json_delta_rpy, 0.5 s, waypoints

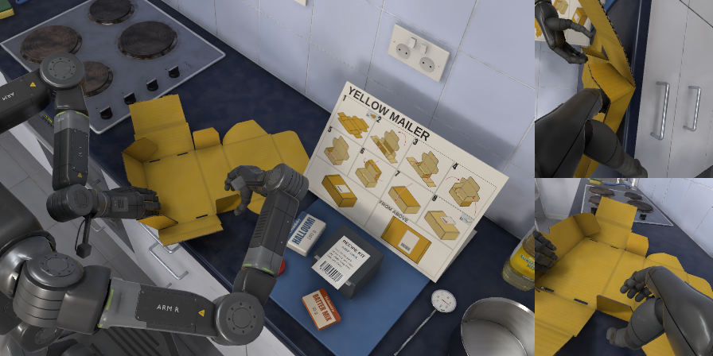R 471 -205 63, -34 25 -91, 53 85 4, 58, tips 15 11 124, 21 83 125, 4 83 125, -12 84 122, -28 86 109. L 286 -28 29, 28 42 -86, -76 65 7, 96, tips 15 12 123, 21 -106 124, 4 -106 125, -13 -107 122, -28 -105 102. Base. Camera -33 -742 1108, 46 39 -80, 66 -75 1

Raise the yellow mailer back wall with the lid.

{"right": {"position": {"x": 4.2, "y": 4.3, "z": -0.4}, "rotation": {"roll": 1.6, "pitch": -0.9, "yaw": 1.1}, "grip": 0.44, "thumb": {"thumb_x": 0.1, "thumb_y": 7.8, "thumb_z": 0.0}, "index": {"index_x": 0.0, "index_y": -9.2, "index_z": 0.0}, "middle": {"middle_x": 0.0, "middle_y": -9.2, "middle_z": 0.1}, "ring": {"ring_x": 0.0, "ring_y": -9.1, "ring_z": 0.0}, "little": {"little_x": 0.0, "little_y": -7.8, "little_z": 0.0}}, "left": {"position": {"x": 0.1, "y": 0.2, "z": 0.0}, "rotation": {"roll": -0.2, "pitch": 0.1, "yaw": -0.1}, "thumb": {"thumb_x": 0.6, "thumb_y": 0.0, "thumb_z": 0.3}, "index": {"index_x": -0.9, "index_y": -0.3, "index_z": -0.1}, "middle": {"middle_x": 0.0, "middle_y": -0.9, "middle_z": -0.1}, "ring": {"ring_x": 0.1, "ring_y": 0.2, "ring_z": -0.4}, "little": {"little_x": 0.0, "little_y": 0.0, "little_z": 0.1}}, "base": {"forward": 0.7, "left": -0.3, "turn_left": 0.0}}
